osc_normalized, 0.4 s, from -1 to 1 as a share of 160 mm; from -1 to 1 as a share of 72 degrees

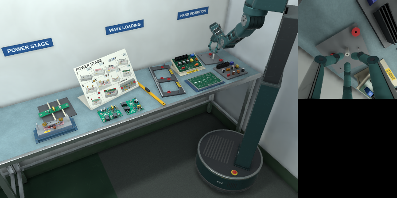R 357 -468 91, 0 0 -100, 28 96 1, 24, tips 0 -20 152, 17 10 153, -18 10 153. Base. Camera -35 1557 1145, 36 -70 -62, -89 -45 -1

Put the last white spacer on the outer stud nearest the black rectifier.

[0.001, 0.004, -0.105, -0.006, 0.003, 0.000, 0.68, 0.000, 0.000, 0.000, 0.000, 0.000, 0.000, 0.000, 0.000, 0.000, 0.000, 0.000, 0.000]
